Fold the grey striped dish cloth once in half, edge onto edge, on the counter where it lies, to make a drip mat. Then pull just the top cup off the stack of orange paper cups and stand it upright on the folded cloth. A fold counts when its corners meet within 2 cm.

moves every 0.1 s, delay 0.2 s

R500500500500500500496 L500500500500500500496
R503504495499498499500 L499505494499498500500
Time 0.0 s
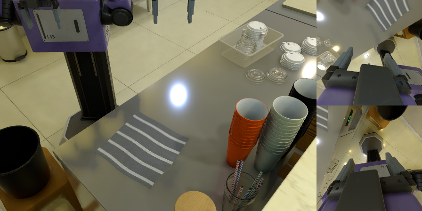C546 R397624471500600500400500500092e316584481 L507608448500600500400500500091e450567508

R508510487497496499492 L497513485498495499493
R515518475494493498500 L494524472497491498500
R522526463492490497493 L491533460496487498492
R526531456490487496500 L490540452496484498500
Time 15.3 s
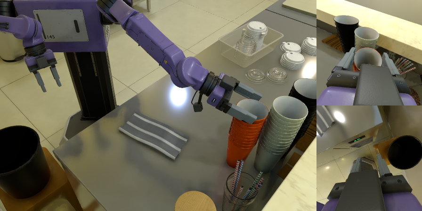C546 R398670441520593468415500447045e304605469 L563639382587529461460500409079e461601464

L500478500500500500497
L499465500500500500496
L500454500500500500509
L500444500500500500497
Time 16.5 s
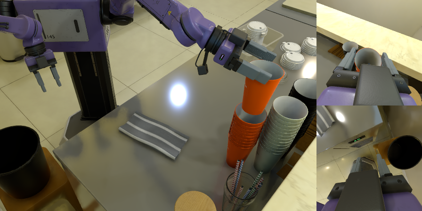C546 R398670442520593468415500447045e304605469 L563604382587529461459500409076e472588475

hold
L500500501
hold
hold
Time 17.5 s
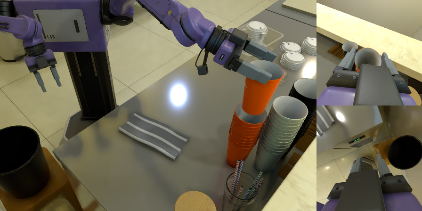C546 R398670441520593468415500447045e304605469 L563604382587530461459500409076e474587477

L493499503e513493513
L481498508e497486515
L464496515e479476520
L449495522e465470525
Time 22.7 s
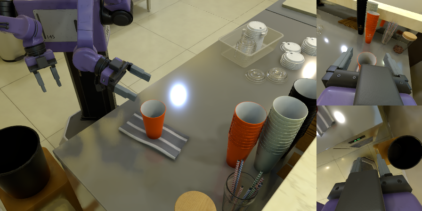C546 R398670441520593468415500447045e304605469 L483651419587529461459500409094e442573497

hold
hold
hold
hold
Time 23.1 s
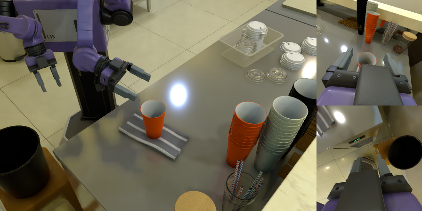C546 R398670441520593468415500447045e304605469 L483651419587529461459500409094e442573497

done
